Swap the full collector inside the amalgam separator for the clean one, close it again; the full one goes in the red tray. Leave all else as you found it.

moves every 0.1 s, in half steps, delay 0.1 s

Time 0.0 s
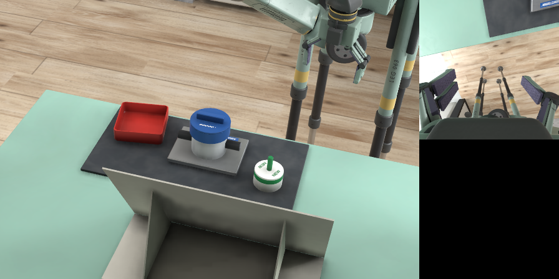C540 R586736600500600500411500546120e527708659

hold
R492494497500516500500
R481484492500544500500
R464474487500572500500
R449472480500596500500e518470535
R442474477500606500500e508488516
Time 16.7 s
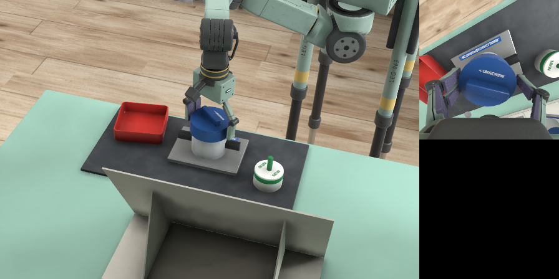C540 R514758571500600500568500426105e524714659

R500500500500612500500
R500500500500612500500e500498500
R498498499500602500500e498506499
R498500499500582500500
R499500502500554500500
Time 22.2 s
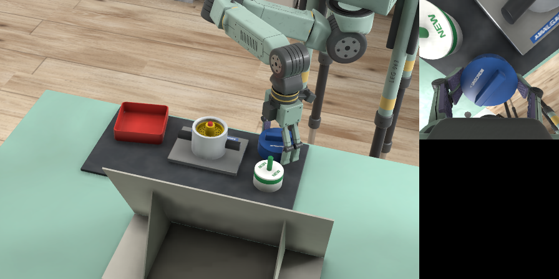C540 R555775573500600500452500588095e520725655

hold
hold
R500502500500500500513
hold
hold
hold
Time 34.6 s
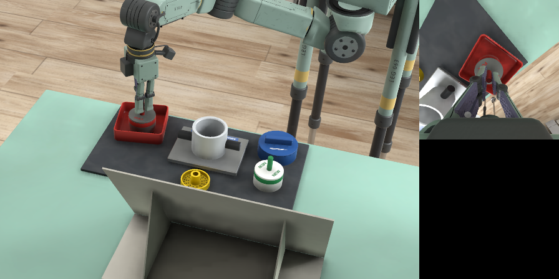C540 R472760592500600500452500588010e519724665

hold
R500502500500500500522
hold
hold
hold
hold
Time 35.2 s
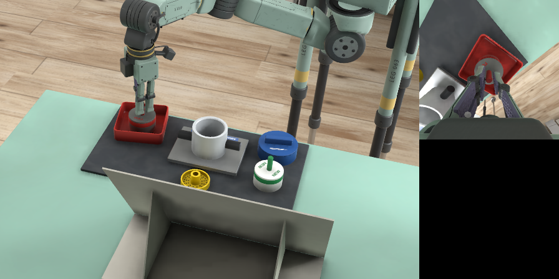C540 R472760592500600500452500588020e519724665

hold
R500482500
R500454500
R513432493
R535432479
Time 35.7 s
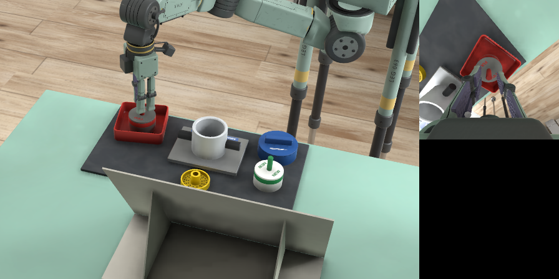C540 R472756592500600500452500588032e520722664

R560444463
R579460453
R588474447
R593482444
R597488442
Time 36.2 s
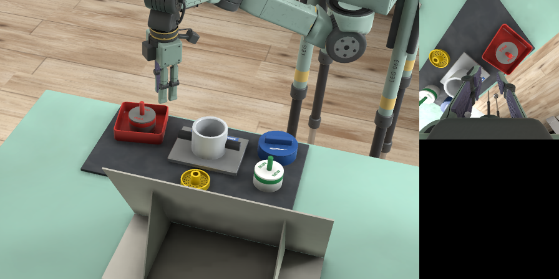C540 R488743582500600500452500588032e523715659

R595492442
R595496442
R596500441
R597502442
R595506442
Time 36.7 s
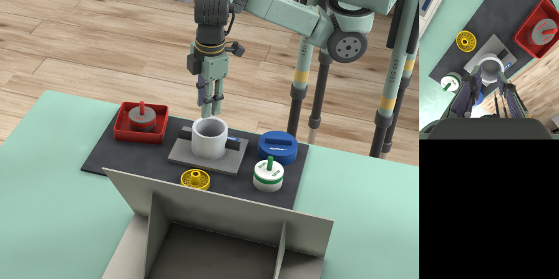C540 R514741567500600500452500588032e526712650

R593510444
R595514442
R590520444
R584528449e519500454
R564530461
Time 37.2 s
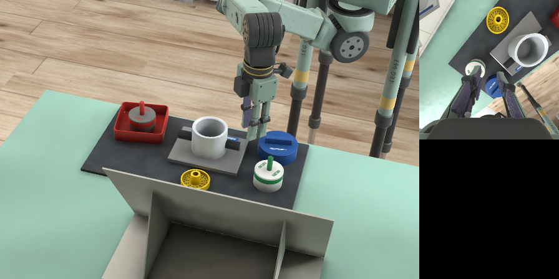C540 R538744551500600500452499588032e530712636

R540528476
R516520490
R504510498
hold
hold
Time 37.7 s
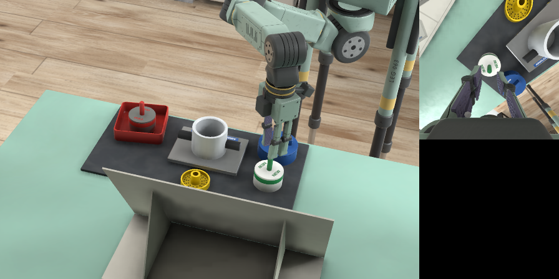C540 R548750545500600500452500588032e532713631

hold
R500518503
R500534503
R500544503
R500542500
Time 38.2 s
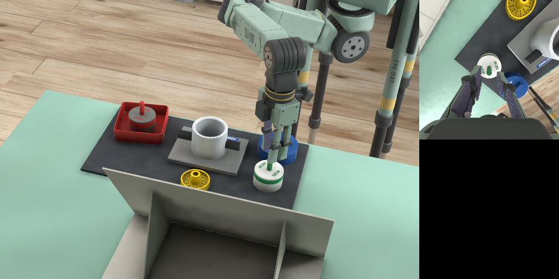C540 R548753546500600500452500588032e530714632

R500534500
R500522500
hold
R500504500
hold
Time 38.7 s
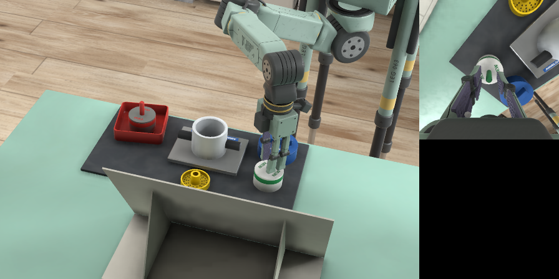C540 R548761546500600500452500588032e529718632

hold
R500500500500500500468
hold
hold
hold
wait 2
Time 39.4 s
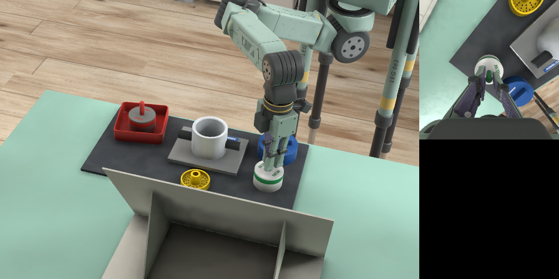C540 R548761546500600500452500588014e529718632

hold
hold
R500494500
R497470500
R493442505
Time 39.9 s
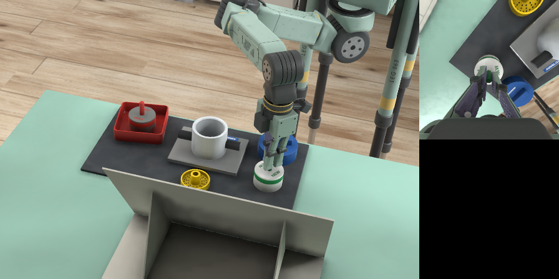C540 R548761546500600500452500588009e529718632

R479418517
R462410528
R441416542
R425434553
R413456561
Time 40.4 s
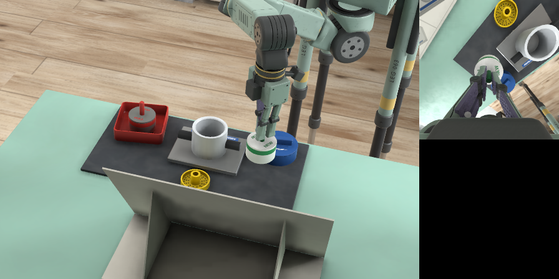C540 R541741552500600500452500587009e531710636

R412476563
R410494564
R420508559
R444516542e488508541
R466518524e493506528
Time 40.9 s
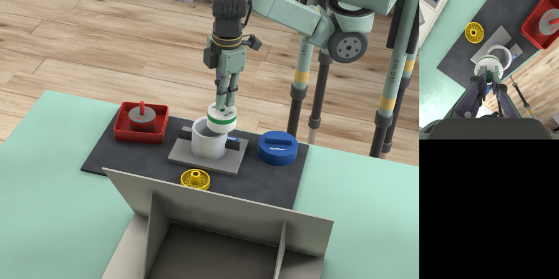C540 R518736568500600500452501588009e527711651

R488512508
R496506502
hold
hold
R500504500
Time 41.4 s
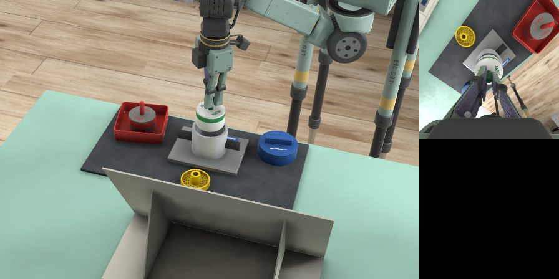C540 R514738571500600500452500588009e526711654

R500510500
R500516500
R500518500
R500526500
R502534501
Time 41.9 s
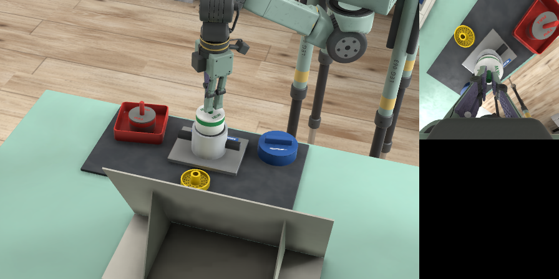C540 R514742571500600500452500588009e525713655

R500542500
R500546500
R500546500
R500544500
R500534500
